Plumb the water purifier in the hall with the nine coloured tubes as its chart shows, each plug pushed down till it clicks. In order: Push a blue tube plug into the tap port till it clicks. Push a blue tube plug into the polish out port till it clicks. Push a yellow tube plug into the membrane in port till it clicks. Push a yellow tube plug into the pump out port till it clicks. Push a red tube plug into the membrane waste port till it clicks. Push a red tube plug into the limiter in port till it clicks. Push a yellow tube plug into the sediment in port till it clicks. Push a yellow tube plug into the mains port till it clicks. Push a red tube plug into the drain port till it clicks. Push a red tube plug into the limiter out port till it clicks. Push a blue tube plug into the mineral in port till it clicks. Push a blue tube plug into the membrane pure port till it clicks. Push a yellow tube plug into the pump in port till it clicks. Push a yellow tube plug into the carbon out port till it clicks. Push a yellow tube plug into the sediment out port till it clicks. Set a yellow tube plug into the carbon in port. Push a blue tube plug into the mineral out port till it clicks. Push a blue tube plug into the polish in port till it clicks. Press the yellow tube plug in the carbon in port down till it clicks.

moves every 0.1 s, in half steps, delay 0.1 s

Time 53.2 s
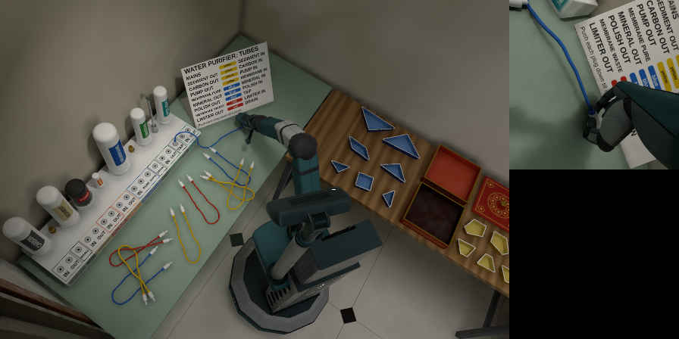C563 R533892507521595523427499568002t518534606i519558607m507544565e573783417

R502422491512508513500m500501498
R502426485519512522500
R501432481523516531500
R502440479523518535500
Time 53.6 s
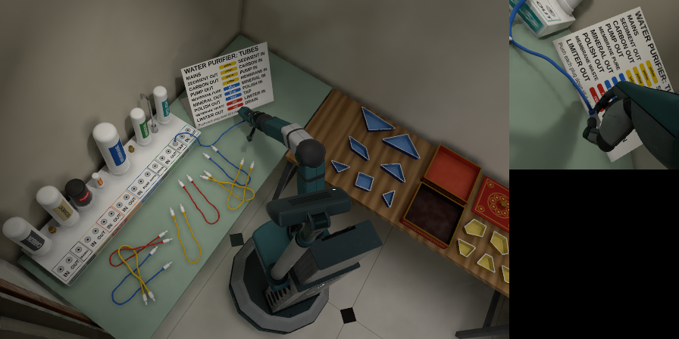C563 R533876505511594532433483572002t518534606i519558607m507544563e578777408

R500446477519518536500
R498450478512516536500
R486454481501514533500
R470458484490512530500
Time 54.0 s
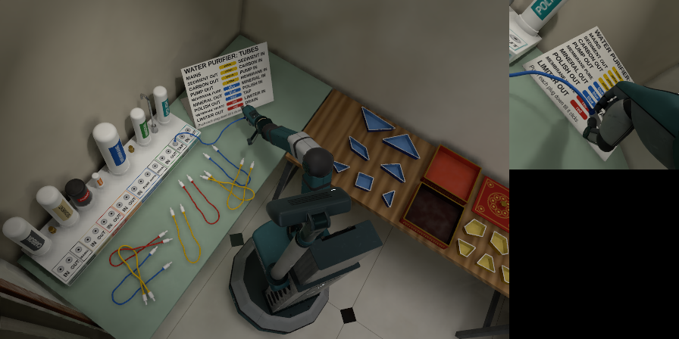C563 R531864500489590542452458577002t518534606i519558607m507544563e583772396

R441460492483508528500
R416462499478504525500
R399466504476502524500
R391470504476502524500
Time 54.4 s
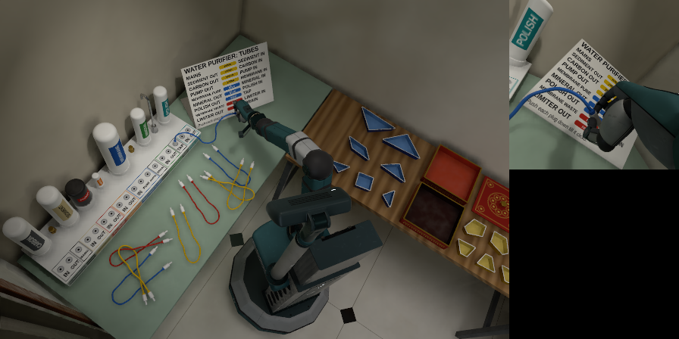C563 R518856499475591532463461584002t518534606i519558607m507544563e582772395

R394476501476504526500
R405486494476506526500
R425494484479510527500
R443502475482510530500
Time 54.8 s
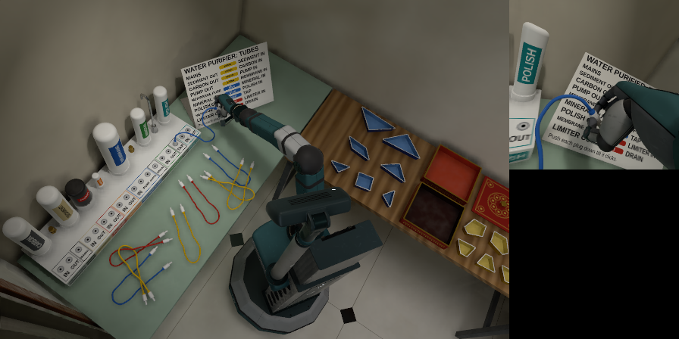C563 R496852499459590517473470592002t518534606i519558607m507544563e575775400

R455508465487512533500
R459516460487512535500
R464522460487510535500
R466526462488510537500
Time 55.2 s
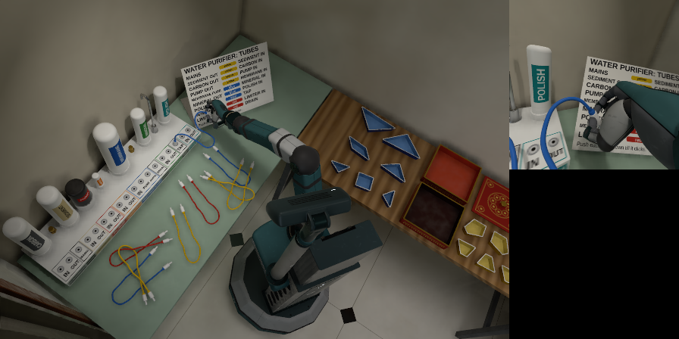C563 R486854491440579512487476596002t517534606i519558607m507544563e572776400

R468528468488510537500
R466528476488510537500
R462530490486510537500
R457534504486510537500
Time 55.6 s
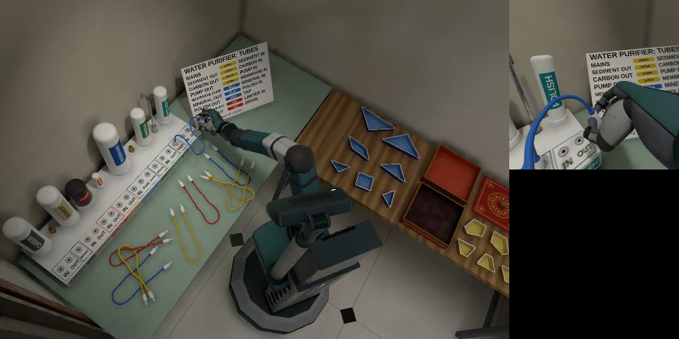C563 R478859486422561511500483599002t517534606i519558608m507544563e568777402

R448540515485508535500
R443544518484506532500
R457554517489504520500
R479556512t503514493i503484490m500501500
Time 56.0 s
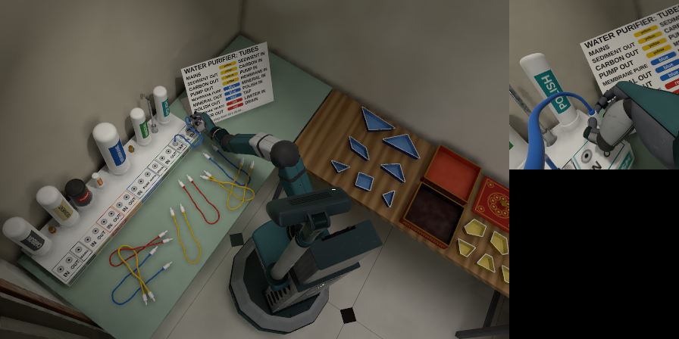C563 R467867488410542509508495600002t517534605i519558608m507544563e558785410

R493536506501500502500
R499512502
hold
hold
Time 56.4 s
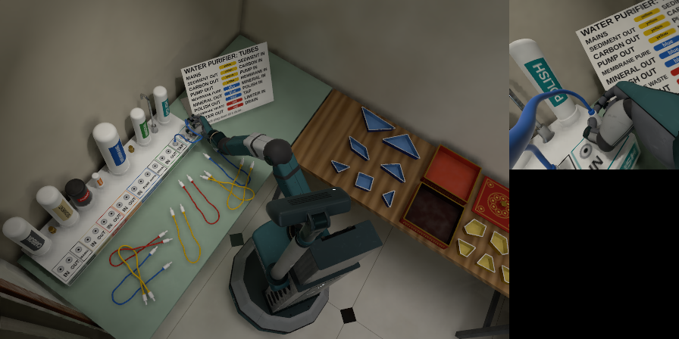C563 R465874490409541509509496600002t518534606i519557608m507545563e553791414

hold
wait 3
R499506498
R498510494502498499500
R497512497
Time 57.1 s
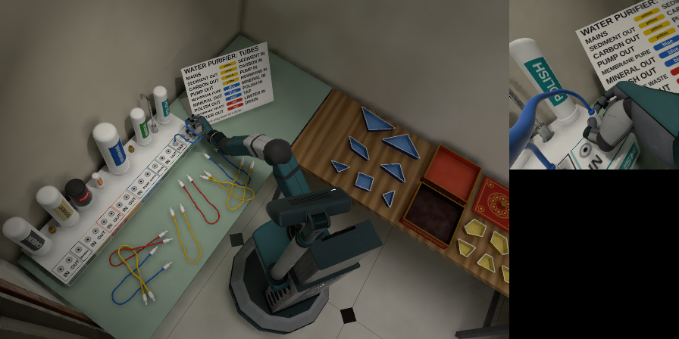C563 R465875489409541509508495600002t518534606i519557608m507545563e552791415

R496510501500500500500
R497508505
R498508507
R498508507
